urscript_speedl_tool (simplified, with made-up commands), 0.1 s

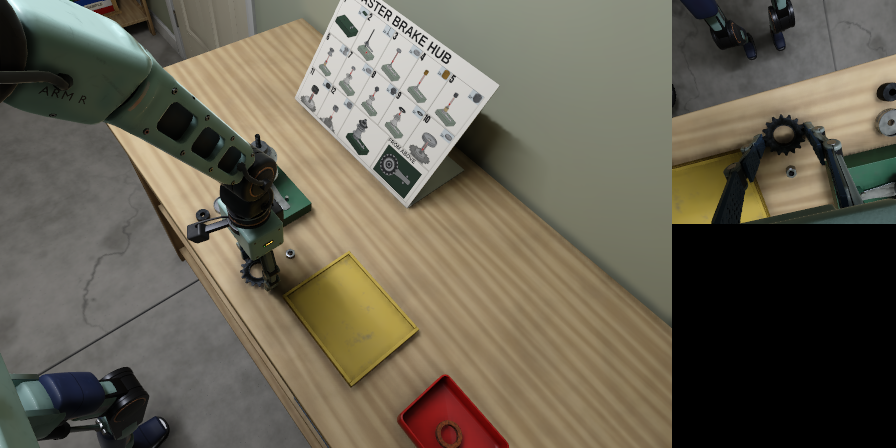R -87 699 350, 0 100 0, -62 0 78, 68. Base. Camera 1573, 7 84 54, 100 -8 0

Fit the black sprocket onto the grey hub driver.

speedl(in_tool([-0.003, 0.007, -0.134, 0.00, 0.00, 0.17]), a=5)
rq_move(147)
set_base([0.000, 0.000, 0.00])
